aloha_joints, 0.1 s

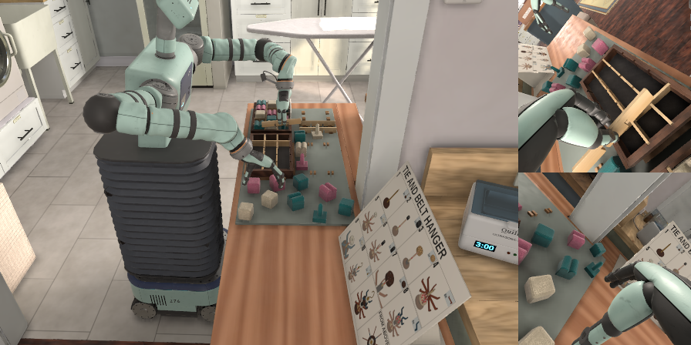R joints 81 123 -81 130 -111 46 -154, 416 -419 144, 0 0 -100, 100 0 0, 81, tips 13 -10 103, 18 89 104, 3 90 105. L joints 84 43 -60 104 114 -88 16, 454 10 113, -1 20 -98, -6 98 20, 0, tips 13 -33 105, 18 -47 105, 3 -46 106. Torso joints 195. Base. Camera 499 -1385 849, -8 82 -57, 100 8 -3
[1.474, 0.744, -1.047, 1.820, 1.996, -1.532, 0.283, 0.01, 0.013, -0.033, 0.105, 0.018, -0.047, 0.105, 0.003, -0.046, 0.106, 1.409, 2.143, -1.413, 2.266, -1.943, 0.803, -2.696, 1.00, 0.013, -0.010, 0.103, 0.018, 0.089, 0.104, 0.003, 0.090, 0.105, 0.195, 0.000, 0.000, 0.000]

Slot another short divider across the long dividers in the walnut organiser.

[1.533, 0.617, -1.112, 1.803, 1.937, -1.522, 0.398, 0.00, 0.012, -0.042, 0.103, 0.017, -0.043, 0.103, 0.004, -0.043, 0.105, 1.409, 2.143, -1.413, 2.267, -1.942, 0.802, -2.696, 1.00, 0.013, -0.010, 0.103, 0.018, 0.089, 0.104, 0.003, 0.090, 0.105, 0.195, 0.000, 0.000, 0.000]
